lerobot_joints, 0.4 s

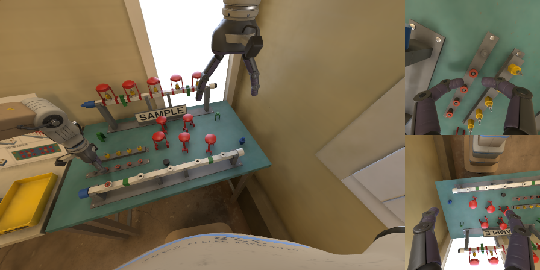R joints 143 -2 -120 71 -84 59 61, 392 -118 398, 0 0 -100, 0 100 0, 126, tips 0 -74 146, 0 74 147. L joints 96 38 -124 74 -61 12 -14, 447 383 44, 0 0 -100, 79 61 0, 29, tips 0 23 130, 0 -23 131. Torso joints 541. Base. Camera 97 -10 588, 65 -10 -75, -15 -99 0
{"right_j1.pos": 143.5, "right_j2.pos": -1.8, "right_j3.pos": -120.4, "right_j4.pos": 71.0, "right_j5.pos": -84.2, "right_j6.pos": 59.1, "right_j7.pos": 60.7, "right_grip.pos": 100, "right_thumb_x.pos": 0.0, "right_thumb_y.pos": -74.4, "right_thumb_z.pos": 146.1, "right_index_x.pos": 0.0, "right_index_y.pos": 73.6, "right_index_z.pos": 146.7, "left_j1.pos": 95.5, "left_j2.pos": 37.5, "left_j3.pos": -123.9, "left_j4.pos": 73.6, "left_j5.pos": -61.1, "left_j6.pos": 11.9, "left_j7.pos": -14.1, "left_grip.pos": 23, "left_thumb_x.pos": 0.0, "left_thumb_y.pos": 23.5, "left_thumb_z.pos": 130.3, "left_index_x.pos": 0.0, "left_index_y.pos": -22.5, "left_index_z.pos": 130.6, "t1.pos": 540.9, "forward.pos": 0.0, "left.pos": 0.0, "turn_left.pos": 0.0}

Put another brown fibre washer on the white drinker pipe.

{"right_j1.pos": 143.5, "right_j2.pos": -1.9, "right_j3.pos": -120.4, "right_j4.pos": 71.0, "right_j5.pos": -84.2, "right_j6.pos": 59.1, "right_j7.pos": 60.7, "right_grip.pos": 100, "right_thumb_x.pos": 0.0, "right_thumb_y.pos": -74.4, "right_thumb_z.pos": 146.1, "right_index_x.pos": 0.0, "right_index_y.pos": 73.6, "right_index_z.pos": 146.8, "left_j1.pos": 92.4, "left_j2.pos": 36.5, "left_j3.pos": -124.1, "left_j4.pos": 70.9, "left_j5.pos": -58.8, "left_j6.pos": 11.4, "left_j7.pos": -14.9, "left_grip.pos": 24, "left_thumb_x.pos": 0.0, "left_thumb_y.pos": 23.9, "left_thumb_z.pos": 129.8, "left_index_x.pos": 0.0, "left_index_y.pos": -22.6, "left_index_z.pos": 130.5, "t1.pos": 540.8, "forward.pos": 0.0, "left.pos": 0.0, "turn_left.pos": 0.0}
